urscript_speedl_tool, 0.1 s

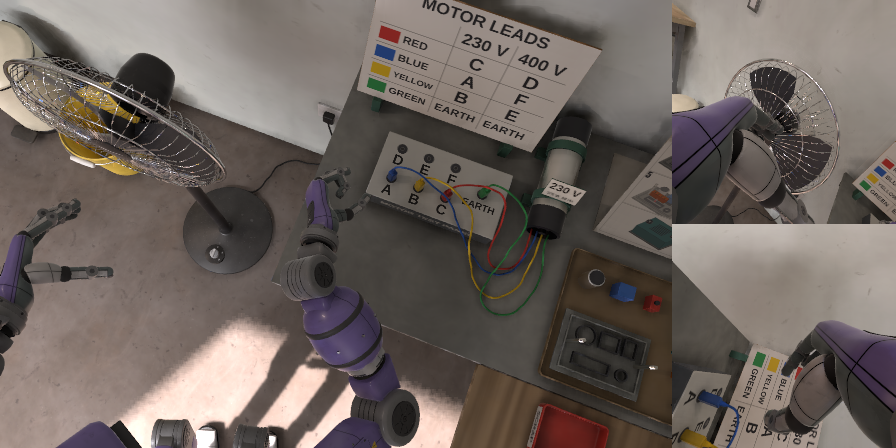R 42 954 305, 74 40 53, -58 0 81, 29, tips 14 16 124, 15 77 125, 6 43 74, -10 40 66. L -360 783 166, 75 49 44, 52 -4 -85, 96, tips 15 12 123, 21 -106 124, 4 -106 125, -13 -107 122. Base. Camera 1132, 1 97 24, 100 -1 0

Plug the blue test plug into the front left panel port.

speedl(in_tool([-0.011, 0.002, -0.011, 0.00, 0.00, 0.00]), a=5) # right
rq_move(177) # right
set_thumb([0.000, 0.000, 0.000]) # right
set_index([0.000, 0.000, 0.000]) # right
set_middle([0.000, 0.000, 0.000]) # right
set_ring([0.000, 0.000, 0.000]) # right
speedl(in_tool([0.000, 0.000, 0.000, 0.00, 0.00, 0.00]), a=5) # left
rq_move(0) # left
set_thumb([0.000, 0.000, 0.000]) # left
set_index([0.000, 0.000, 0.000]) # left
set_middle([0.000, 0.000, 0.000]) # left
set_ring([0.000, 0.000, 0.000]) # left
set_base([0.000, 0.000, 0.00])
